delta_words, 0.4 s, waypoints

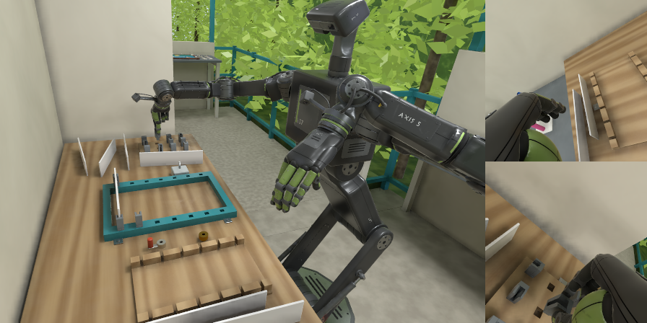R -337 485 1278, 1 100 0, -41 1 91, 5, tips 15 31 125, 16 60 126, 7 44 67, -10 40 59, -21 40 54. L 135 327 550, 1 100 0, 80 -1 61, 96, tips 15 12 123, 21 -106 124, 4 -106 125, -13 -107 122, -28 -104 102. Base. Camera 1434, 3 43 90, 100 -7 0

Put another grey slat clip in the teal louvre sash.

R left 3 up 18 near 52 ccw 14 close 5t501509497i501491497m500501498r499502498l500500499 L right 0 tipaway 0 B500500500
